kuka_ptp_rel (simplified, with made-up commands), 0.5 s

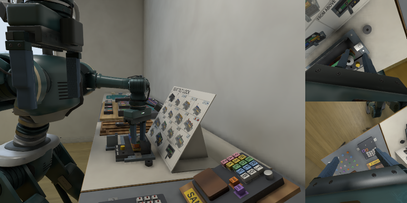R joints 10 121 3 102 123 -96 12, 335 -448 297, 0 0 -100, 0 100 0, 110. L joints 84 11 -86 98 84 -93 -126, 399 -31 78, 1 -1 -100, -53 -85 1, 40. Torso joints 344. Base. Camera 518 -736 332, -9 99 -15, 100 9 1

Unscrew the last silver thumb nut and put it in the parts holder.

R: PTP_REL {A1 -0.27, A2 -0.02, A3 0.06, A4 -0.17, A5 -0.03, A6 0.07, A7 -0.11}
L: PTP_REL {A1 -0.34, A2 3.58, A3 0.18, A4 4.21, A5 0.02, A6 -0.21, A7 0.61}
L: GRIP(39.9)
